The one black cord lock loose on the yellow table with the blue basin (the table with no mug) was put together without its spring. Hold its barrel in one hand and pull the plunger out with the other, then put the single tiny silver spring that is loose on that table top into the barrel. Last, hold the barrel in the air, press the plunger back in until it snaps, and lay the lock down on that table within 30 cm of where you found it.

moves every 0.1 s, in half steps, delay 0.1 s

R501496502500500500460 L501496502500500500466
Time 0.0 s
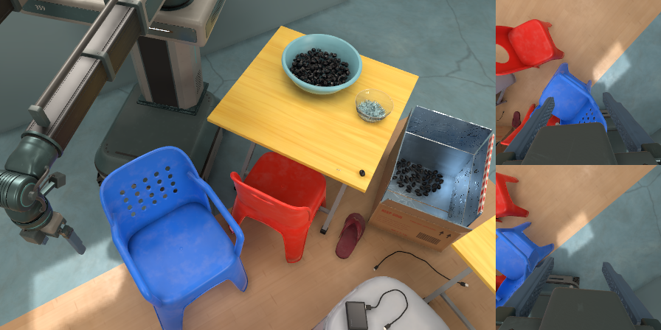C557 R317719360500600501403500525080e322656386 L398719340500600500403500525080e405656364

R521496508500498496460 L520496509500492500500
R555496518500496488460 L549496524500478500500
R592492529499494479460 L582496539500462500500
R619490538500492472464 L605496551500450500500
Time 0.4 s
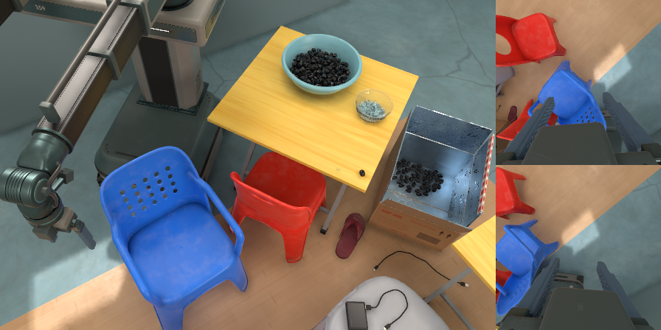C557 R325719363506600501403506523054e325656387 L405719343500600500401500514080e409656367

R632486542501488471500 L617496556500444500500
R634482541500488469500 L620496556500444500500
R636478540502488468500 L620496556500442500500
R633476544503486470500 L618496557499442498500
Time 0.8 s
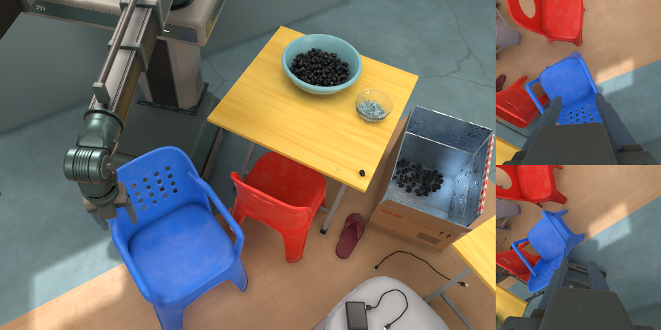C557 R353716371527596503405527515026e338656395 L430719355499600500404499473047e431656378

R634472541503484470500 L620496556501440497500
R632468542504484467500 L620496556502438499500
R631464540505484469500 L620496556500438500500
R630462541505484469500 L618496557499438498500
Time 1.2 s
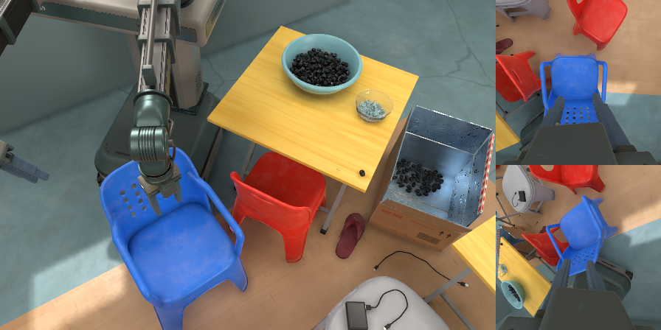C557 R383711380547588510412547505026e352656400 L457719367499600500426500432046e453656390

R630460541505482469500 L618496557499438498500
R629458539506480471500 L617496556500438500500
R629454539506480471500 L620496556502436499500
R626452539506480471500 L620496556502436499500
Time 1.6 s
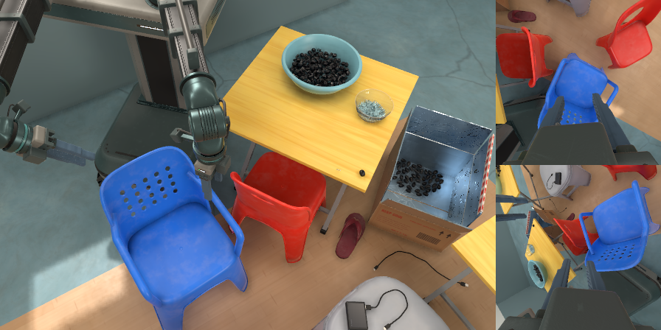C557 R411703389563575521424565496026e368656402 L483719379499600500466499406046e475656402

R624450540509478472500 L618496557499436498500
R624448540509476472500 L618496557499436498500
R623448538509478472500 L617496556502436499500
R623446538510478473500 L618496557502436499500
